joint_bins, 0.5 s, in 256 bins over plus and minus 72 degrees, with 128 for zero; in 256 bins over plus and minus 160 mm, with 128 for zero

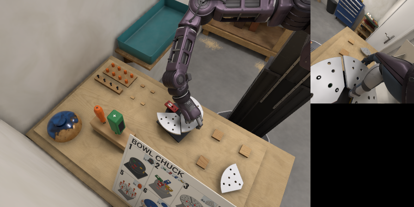R joints 81 70 -109 86 133 -51 -86, 437 -303 131, 0 2 -100, 21 98 2, 76, tips 12 -6 104, 20 83 105, 6 83 105, -8 36 47, -19 35 42. Torso joints 798. Base. Camera 821 -228 854, -43 -28 -86, -56 83 2

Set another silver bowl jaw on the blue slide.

125 126 128 126 128 130 128 194 128 128 128 128 128 128 128 128 128 128 128 128 128 128 128 128 128 128 128
